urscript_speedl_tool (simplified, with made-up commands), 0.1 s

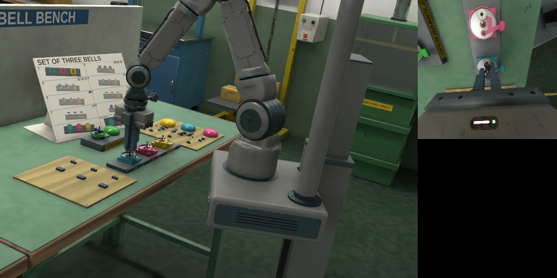R -157 540 1404, 0 100 0, 89 0 -45, 11. Base. Camera 595, 5 32 94, 99 -15 0

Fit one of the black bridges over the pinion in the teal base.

speedl(in_tool([0.000, 0.000, 0.011, 0.00, 0.00, 0.00]), a=5)
rq_move(241)
set_base([0.000, 0.000, 0.00])
